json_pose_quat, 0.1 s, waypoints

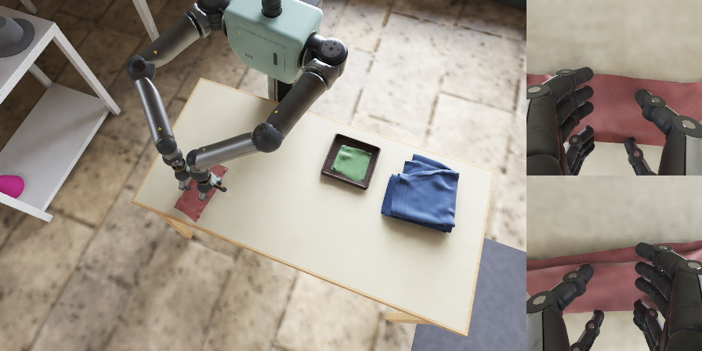R 576 -120 24, -1 11 -99, -100 -2 1, 48, tips 0 -34 145, 23 32 147, 0 32 146, -23 32 147. L 574 -25 26, -2 -3 -100, 100 3 -2, 47, tips 0 33 145, 23 -32 147, 0 -32 147, -23 -32 147. Base. Camera 870 477 1443, -31 -22 -93, -51 86 -3
{"right": {"position": [0.576, -0.120, 0.024], "rotation": [0.038, -0.713, 0.699, 0.043], "gripper": 0.048, "thumb": [0.000, -0.034, 0.145], "index": [0.023, 0.032, 0.147], "middle": [0.000, 0.032, 0.146], "ring": [-0.023, 0.032, 0.147]}, "left": {"position": [0.574, -0.025, 0.026], "rotation": [0.005, 0.696, 0.718, -0.017], "gripper": 0.047, "thumb": [0.000, 0.033, 0.145], "index": [0.023, -0.032, 0.147], "middle": [0.000, -0.032, 0.147], "ring": [-0.023, -0.032, 0.147]}, "base": [0.000, 0.000, 0.000]}

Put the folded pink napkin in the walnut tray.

{"right": {"position": [0.576, -0.120, 0.022], "thumb": [0.000, -0.033, 0.145]}, "left": {"position": [0.575, -0.026, 0.024], "rotation": [0.006, 0.697, 0.717, -0.016], "thumb": [0.000, 0.034, 0.145]}}
